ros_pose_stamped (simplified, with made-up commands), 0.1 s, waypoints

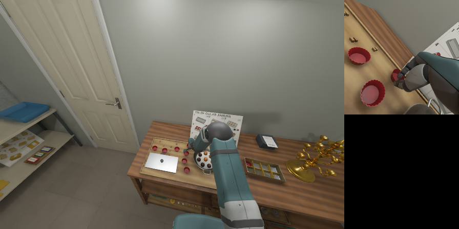R 650 168 41, 13 4 -99, 96 25 14, 0, tips 15 36 124, 16 58 126, 6 43 74. Base. Camera 24 191 890, 76 16 -63, 21 -98 0
pose: {position: {x: 0.6505, y: 0.1685, z: 0.0405}, orientation: {x: 0.611, y: 0.788, z: 0.055, w: 0.041}}
gripper: {position: 0.0000}
thumb: {thumb_x: 0.0151, thumb_y: 0.0363, thumb_z: 0.1242}
index: {index_x: 0.0160, index_y: 0.0579, index_z: 0.1256}
middle: {middle_x: 0.0060, middle_y: 0.0434, middle_z: 0.0744}
base: {forward: 0.0000, left: 0.0000, turn_left: 0.000}

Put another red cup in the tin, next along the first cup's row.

pose: {position: {x: 0.6504, y: 0.1690, z: 0.0324}, orientation: {x: 0.612, y: 0.788, z: 0.055, w: 0.042}}
thumb: {thumb_x: 0.0151, thumb_y: 0.0360, thumb_z: 0.1241}
index: {index_x: 0.0155, index_y: 0.0585, index_z: 0.1255}
middle: {middle_x: 0.0060, middle_y: 0.0434, middle_z: 0.0746}
base: {forward: -0.0001, left: 0.0000, turn_left: 0.000}
